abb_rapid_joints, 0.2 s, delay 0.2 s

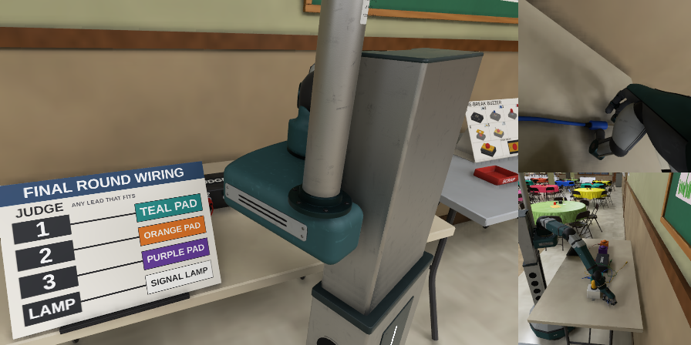R joints 57 86 52 5 -7, 458 -598 1, -5 -4 -100, 62 -79 0, 22, tips 16 20 107, 17 72 108, 6 43 74. Torso joints 738. Base. Camera -287 526 583, 64 -65 -41, -70 -71 4
MoveAbsJ [57.2,85.7,52.4,4.6,-6.7], vmax, fine, tool0;
g_MoveTo 21.9;
Set_thumb [16.1,20.5,106.9];
Set_index [16.7,71.6,107.7];
Set_middle [6.3,43.2,74.4];
Set_torso [737.7];
Set_base [0.0,0.0,0.0];

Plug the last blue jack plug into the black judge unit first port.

MoveAbsJ [56.3,86.7,50.9,4.8,-11.4], vmax, fine, tool0;
g_MoveTo 7.7;
Set_thumb [17.3,31.6,103.8];
Set_index [19.1,57.3,103.6];
Set_middle [6.3,43.2,71.4];
